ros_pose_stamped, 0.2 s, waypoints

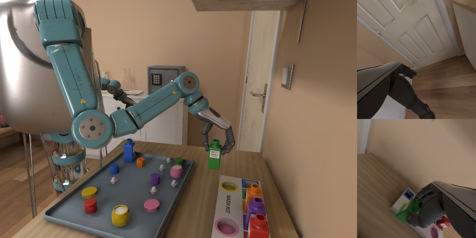R 460 -393 143, 0 1 -100, 81 -59 -1, 33, tips 15 22 124, 21 69 125, 4 69 125. L 336 368 44, 0 0 -100, -100 0 0, 96, tips 15 12 123, 21 -106 124, 4 -106 125. Base. Camera 111 -915 419, 37 89 -28, 93 -38 2
right_pose: {position: {x: 0.4596, y: -0.3926, z: 0.1431}, orientation: {x: -0.891, y: -0.455, z: 0.000, w: 0.003}}
right_gripper: {position: 0.0326}
right_thumb: {thumb_x: 0.0151, thumb_y: 0.0216, thumb_z: 0.1242}
right_index: {index_x: 0.0206, index_y: 0.0690, index_z: 0.1252}
right_middle: {middle_x: 0.0037, middle_y: 0.0694, middle_z: 0.1249}
left_pose: {position: {x: 0.3357, y: 0.3684, z: 0.0437}, orientation: {x: -0.707, y: 0.707, z: 0.000, w: 0.000}}
left_gripper: {position: 0.0960}
left_thumb: {thumb_x: 0.0152, thumb_y: 0.0119, thumb_z: 0.1231}
left_index: {index_x: 0.0212, index_y: -0.1056, index_z: 0.1242}
left_middle: {middle_x: 0.0041, middle_y: -0.1062, middle_z: 0.1253}
base: {forward: 0.0000, left: 0.0000, turn_left: 0.000}

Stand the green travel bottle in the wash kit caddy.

right_pose: {position: {x: 0.4903, y: -0.4468, z: 0.1431}, orientation: {x: -0.893, y: -0.451, z: 0.003, w: 0.000}}
right_gripper: {position: 0.0177}
right_thumb: {thumb_x: 0.0169, thumb_y: 0.0410, thumb_z: 0.1193}
right_index: {index_x: 0.0202, index_y: 0.0552, index_z: 0.1213}
right_middle: {middle_x: 0.0040, middle_y: 0.0630, middle_z: 0.1231}
left_pose: {position: {x: 0.3356, y: 0.3685, z: 0.0436}, orientation: {x: -0.707, y: 0.707, z: 0.000, w: 0.000}}
base: {forward: 0.0001, left: -0.0001, turn_left: 0.000}
